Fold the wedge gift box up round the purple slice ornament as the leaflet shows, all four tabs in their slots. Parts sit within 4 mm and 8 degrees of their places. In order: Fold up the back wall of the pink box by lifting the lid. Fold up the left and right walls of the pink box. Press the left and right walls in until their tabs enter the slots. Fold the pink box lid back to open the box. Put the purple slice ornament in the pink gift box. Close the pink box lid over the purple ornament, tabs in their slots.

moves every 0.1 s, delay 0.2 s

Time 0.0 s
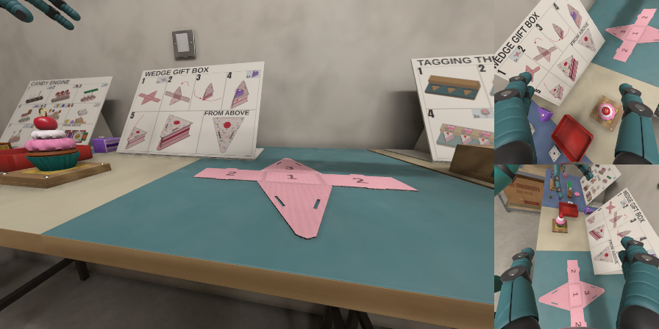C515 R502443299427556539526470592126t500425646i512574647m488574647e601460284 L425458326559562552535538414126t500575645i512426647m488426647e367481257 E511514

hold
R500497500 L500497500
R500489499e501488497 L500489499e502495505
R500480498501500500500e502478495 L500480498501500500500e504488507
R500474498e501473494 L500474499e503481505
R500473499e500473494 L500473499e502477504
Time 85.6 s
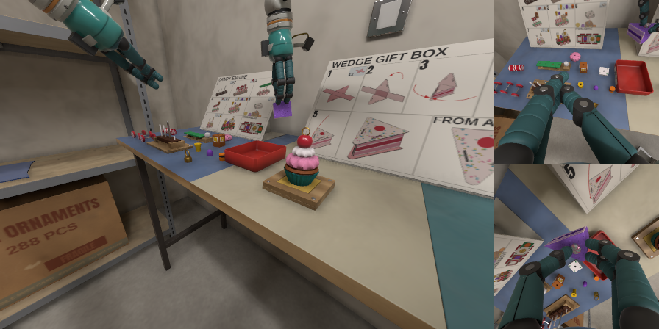C522 R529499370511599509516508402018t500485645i512521646m488520647e567438306 L453489353540557571581514444000t500475641i512480657m488482655e382449253 E488522

R514491484495468499500e521490493 Li500506498
R515491485495468499500e522491491
R515491485496468500500 Lm500505499
R514491486496467500500 Lm500505498
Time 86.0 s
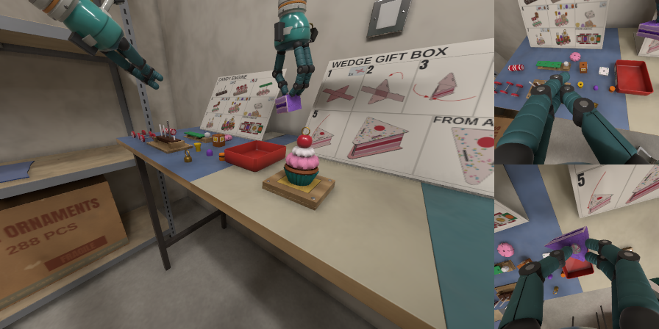C522 R533494363508599507561500420018t500485645i512521646m488520647e577434304 L452489353540558571581514444000t500475641i512481655m488481656e382449253 E488522

R514492488496467500500 Li500505500
R512494489496468500500
R510495490497468500500 Li500506500
R509495491497467500500
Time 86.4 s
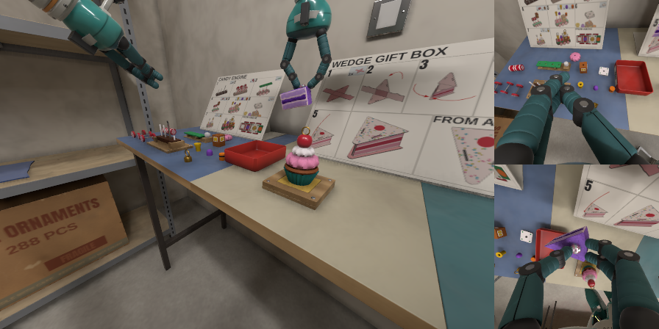C522 R539491357506600504591497459018t500485645i512521646m488520647e587433300 L453489353540557571581514444000t500474641i512481656m488482655e382449253 E488522

R507496493497467500500 Li500510497
R506498495497468500500 Li500506498m500504500
R504499497497468501500e505501498 Li500510497
R503499498497467501500 Li500505499m500504501
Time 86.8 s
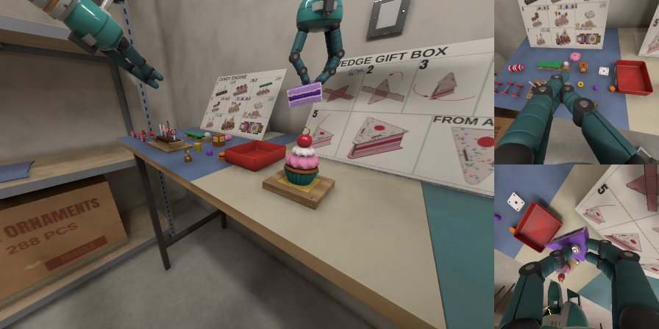C522 R543489353503600502600496507018t500485645i512521646m488520647e592434298 L452489353540557571581514444000t500475641i512481656m488482655e382449253 E488522

R501499499498467501500 Li500505498m500505500
R500500500498468501500 Lm500505499
R500500501498471502500 Li500505499
R500500501499475502500 Lm500510496
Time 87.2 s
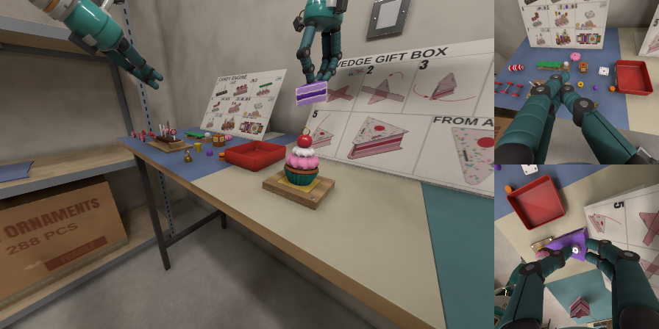C522 R544488352501600500584499554018t500485645i512521646m488520647e594435298 L452489353540557571581514444000t500475641i512482655m488481656e382449253 E488522

R500500500500481501500 Li500505500m500505498
R500500500500487501500 Li500505500
R500500500500493500500 Li500505500
hold
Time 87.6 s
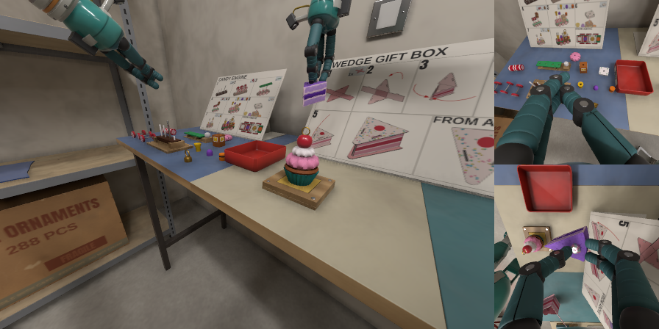C522 R544488353499600498562502579018t500485645i512521646m488520647e594437299 L453489353540558571581514444000t500474641i512481655m488483655e382449253 E488522

Li500506499
Lm500504500
Li500506498
Lm500504501 B497499500
Lm500505500 B491497501
Lm500505499 B483494503
